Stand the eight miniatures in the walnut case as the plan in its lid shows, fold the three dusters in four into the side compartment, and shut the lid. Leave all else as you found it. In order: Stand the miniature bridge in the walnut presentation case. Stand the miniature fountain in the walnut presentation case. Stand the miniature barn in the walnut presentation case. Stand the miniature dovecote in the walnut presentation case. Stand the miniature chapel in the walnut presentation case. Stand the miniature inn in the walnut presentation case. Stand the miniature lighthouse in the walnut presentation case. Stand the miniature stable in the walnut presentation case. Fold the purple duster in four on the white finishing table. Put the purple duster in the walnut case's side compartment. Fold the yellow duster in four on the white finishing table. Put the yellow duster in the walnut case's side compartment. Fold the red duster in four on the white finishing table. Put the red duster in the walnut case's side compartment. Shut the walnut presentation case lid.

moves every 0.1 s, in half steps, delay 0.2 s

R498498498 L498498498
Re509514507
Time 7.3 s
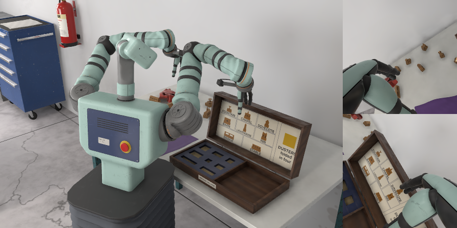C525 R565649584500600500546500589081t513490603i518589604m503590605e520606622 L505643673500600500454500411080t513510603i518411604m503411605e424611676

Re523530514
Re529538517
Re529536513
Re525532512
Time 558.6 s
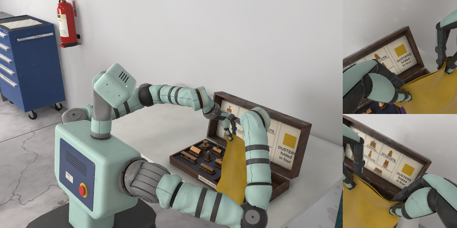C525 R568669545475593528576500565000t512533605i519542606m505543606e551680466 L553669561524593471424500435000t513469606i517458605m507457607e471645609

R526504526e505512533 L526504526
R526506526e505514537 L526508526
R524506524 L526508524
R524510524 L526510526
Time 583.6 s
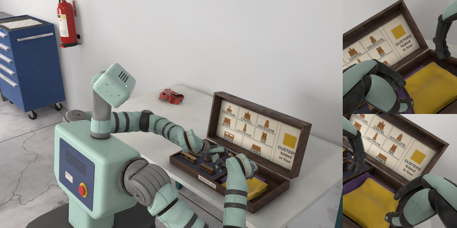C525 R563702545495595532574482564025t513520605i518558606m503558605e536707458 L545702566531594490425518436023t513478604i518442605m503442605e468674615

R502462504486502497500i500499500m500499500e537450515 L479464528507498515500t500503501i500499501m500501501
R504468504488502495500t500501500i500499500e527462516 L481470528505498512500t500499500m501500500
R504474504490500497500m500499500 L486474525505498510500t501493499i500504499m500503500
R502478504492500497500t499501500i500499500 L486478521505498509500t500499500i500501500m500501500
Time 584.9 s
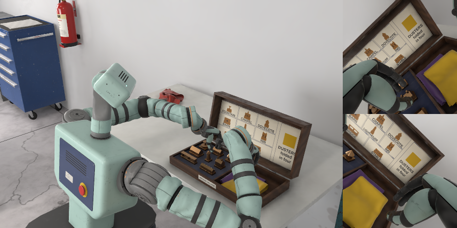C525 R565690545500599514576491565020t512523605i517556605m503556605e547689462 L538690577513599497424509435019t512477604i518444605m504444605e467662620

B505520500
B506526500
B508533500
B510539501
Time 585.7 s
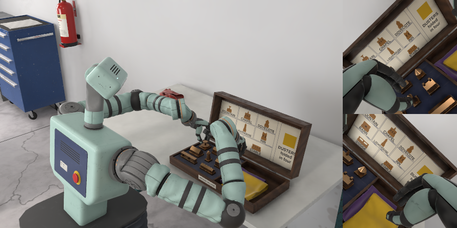C525 R554690568500599514575491565020t512523605i517556605m503556605e534689488 L527690600513599498424509435020t512477604i518444605m504444605e454662645

B516562501
B517565501
B517567501
B517568501
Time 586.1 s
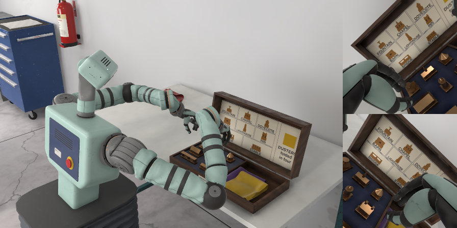C525 R542690593500599514575491565020t512523605i517556605m503556605e522689513 L515690624514599497424509435020t512477604i518444605m504444605e441662670

B518569501
B518569500
B518569500
B518568501
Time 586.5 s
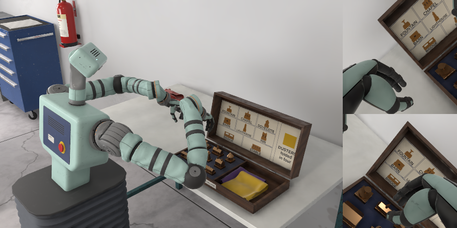C525 R528690621500599514575491565020t512523605i517556605m503556605e508689540 L500690652514599497424509435020t512477604i518444605m504444605e427662698

B517565501
B516563501
B515560501
B514555501
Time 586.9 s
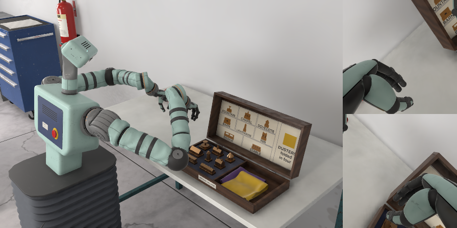C525 R514690649500599514575491566020t512523605i517556605m503556605e494689567 L487690680514599497425509435020t512477604i518444605m504444605e413662725

L498496498 B513552500
B512547500
B511541501
B509535501
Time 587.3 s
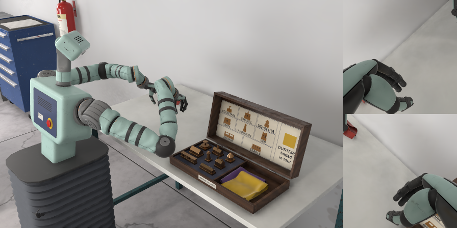C525 R503690671500599514575491566020t512523605i517556605m503556605e484689589 L475690702514599497425509435020t512477604i518444605m504444605e403662746

B508529500
B506522500
B504516500
B502509500
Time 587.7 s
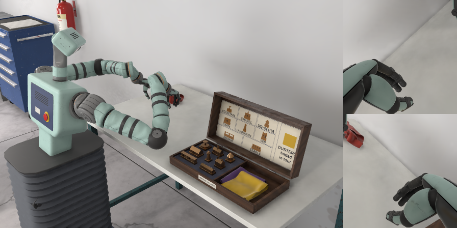C525 R496690685500599514575491566020t512523605i517556605m503556605e478689601 L468690716514599497425509435020t512477604i518444605m504444605e396662758

hold
hold
R500498504 L499498506
R498500520500498498500 L496500520502502500500
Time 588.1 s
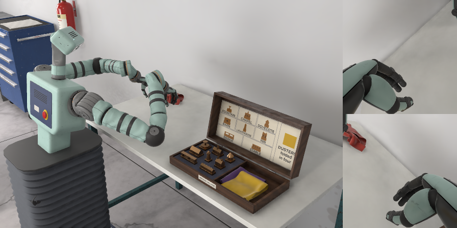C525 R494690687500599514575491566020t512523605i517556605m503556605e477689603 L467690718514599497425509435020t512477604i518444605m504444605e395662760

R497500534 L493502534
R496502544498498496500 L492502543502504498500
R497504552499496494500 L493504552504504498500
R499506560501494494500 L494506562506504501500
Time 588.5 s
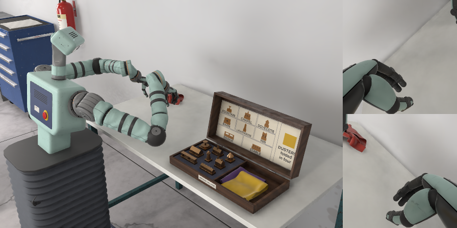C525 R495691692501599514574490567020t512523605i517556605m503556605e478689609 L467691723514599498424509436020t512477604i518444605m504444605e392664764

R500506570501494494500e504522573 L496506572508506501500
R499508578501494492500e501522580 L495508582508508499500
R498508584501494492500e497518580 L492510586508508499500
R498508586501494492500 L492510586508506499500
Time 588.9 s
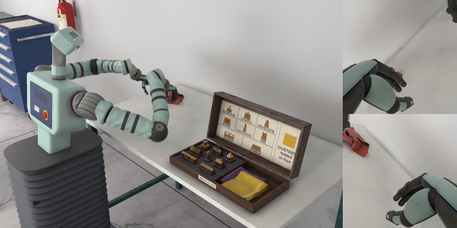C525 R495693706504599513571488570020t512523605i517556605m503556605e480693624 L466693738514599503421512440020t512477604i518444605m504444605e384668772

R500508584501494492500 L494508586508506499500
R501510582501492492500 L496510586506508499500
R502512585503492492500 L498512584506508499500
R504514585505492494500 L500514584504508496500
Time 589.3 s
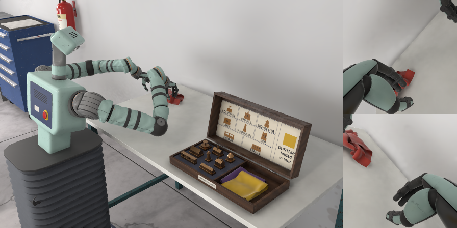C525 R496696725509599512567485573020t512523605i517556605m503556605e478694640 L466696757514599507418516445020t512477604i518444605m504445605e375671779

R507516583504490496500 L503516583504510496500
R509518583505490494500 L505518581502510496500
R509518581505492494500 L507518577503508494500
R509516577506492497500 L507518575503508494500
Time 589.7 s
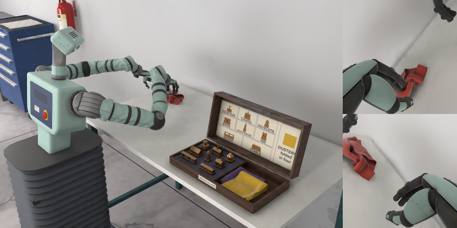C525 R498700744511598514561482577020t512523605i517556605m503556605e475693654 L467699776516598509415519452020t512477604i518444605m504445605e368674783

R508514569506490497500 L506514569502508496500
R507514561504492498500 L507512561502508496500
R507512553504494498500 L505510551502506496500
R506510547504494498500 L504510545502506496500
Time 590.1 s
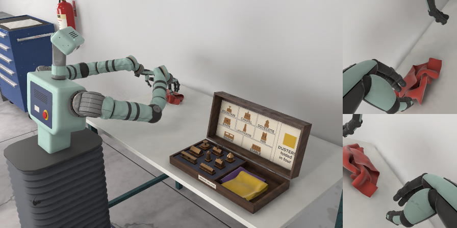C525 R500704761512598517555479581020t512523605i517556605m503556605e471689666 L469704792520598509412522457020t512477604i518444605m504445605e366676784

R505506539504494498500 L503508536
R503504530504496498500 L501504528500504498500
R502504520 L502502520
R501502514502498498500 L501500514502502498500
